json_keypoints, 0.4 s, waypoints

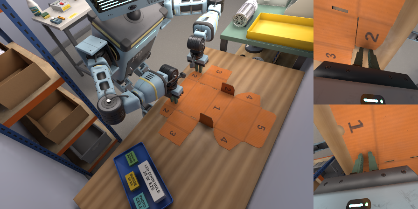R 416 -129 15, 0 0 -100, 100 0 0, 16. L 418 138 18, 0 12 -99, -100 1 0, 15. Base. Camera 827 -565 776, -50 38 -78, 77 60 -20
{"right": {"points": [415.9, -128.8, 134.8, 398.5, -128.7, 14.7, 434.4, -128.6, 14.9]}, "left": {"points": [418.2, 123.6, 137.5, 400.7, 137.8, 18.3, 436.2, 137.4, 18.4]}, "base": [0.0, 0.0, 0.000]}

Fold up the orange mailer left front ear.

{"right": {"points": [416.3, -129.2, 126.9, 398.6, -128.5, 6.8, 434.4, -128.4, 6.9]}, "left": {"points": [418.3, 115.5, 156.6, 400.9, 127.8, 37.2, 436.3, 127.3, 37.2]}, "base": [0.0, -0.1, 0.000]}
